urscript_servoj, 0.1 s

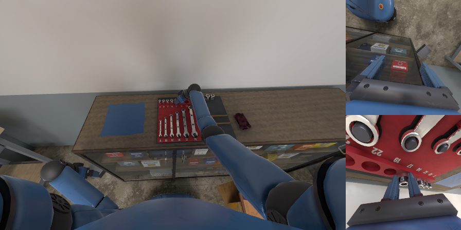R joints -6 43 50 23 -67 -44, 760 -66 1047, 40 41 -82, -72 70 0, 26. L joints 54 -8 123 6 -111 -52, 278 450 1003, 12 0 -99, 0 100 0, 94. Torso joints 825. Base. Camera 105 -2 1743, 60 -3 -80, -5 -100 0
servoj([-0.0977, 0.7537, 0.8756, 0.4096, -1.1757, -0.7726]) # right
rq_move(185) # right
servoj([0.9400, -0.1415, 2.1467, 0.1043, -1.9303, -0.9030]) # left
rq_move(0) # left
set_torso([0.825])
set_base([0.000, 0.000, 0.0000])

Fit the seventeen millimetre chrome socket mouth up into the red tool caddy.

servoj([-0.0973, 0.7536, 0.8705, 0.4100, -1.1719, -0.7749]) # right
rq_move(255) # right
set_base([0.000, 0.000, 0.0002])
